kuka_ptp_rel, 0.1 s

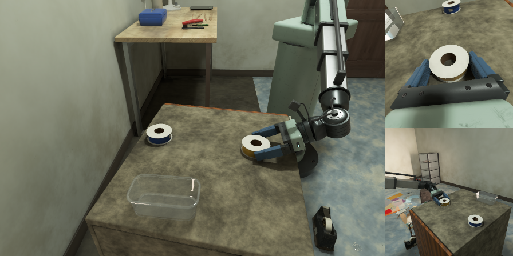R joints 58 72 149 149 -69 -73 -78, 307 -779 20, -66 -62 -42, -68 73 0, 89. Camera 640 -1311 484, -64 53 -55, 64 76 -2

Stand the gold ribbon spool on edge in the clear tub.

GRIP(68.9)
